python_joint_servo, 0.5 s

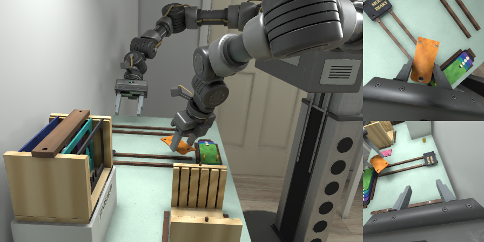R joints 88 29 -116 84 -14 17 -104, 625 -64 92, 17 75 -64, 98 -22 0, 63. L joints 96 36 -119 119 -40 -14 -78, 481 147 70, 19 -38 -91, -89 -45 0, 52. Torso joints 706. Camera 662 876 441, -22 -90 -37, -98 21 6
right.servo_j([1.530, 0.506, -2.032, 1.465, -0.243, 0.296, -1.814])
right.gripper.move(0.063)
left.servo_j([1.677, 0.635, -2.084, 2.078, -0.701, -0.243, -1.369])
left.gripper.move(0.052)
torso.move(0.706)

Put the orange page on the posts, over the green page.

right.servo_j([1.531, 0.508, -2.032, 1.467, -0.243, 0.295, -1.814])
left.servo_j([1.724, 0.322, -2.148, 2.281, -1.017, -0.653, -0.110])
